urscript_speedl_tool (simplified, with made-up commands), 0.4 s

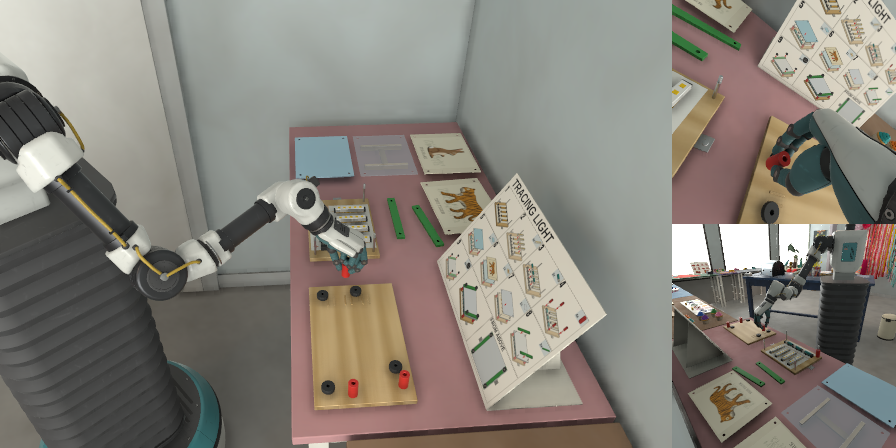R 29 824 880, -1 100 -1, 100 1 -8, 11, tips 15 32 124, 24 57 126, 6 58 125, -10 43 56, -22 42 51. Base. Camera 906, 0 62 78, 100 -1 0

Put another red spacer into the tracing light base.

speedl(in_tool([0.200, 0.102, -0.052, -0.01, -0.01, -0.22]), a=5)
rq_move(255)
set_thumb([0.003, 0.003, 0.000])
set_index([0.000, 0.000, 0.000])
set_middle([0.000, 0.000, 0.000])
set_ring([0.000, 0.000, 0.000])
set_little([0.000, 0.000, 0.000])
set_base([0.000, 0.000, 0.000])
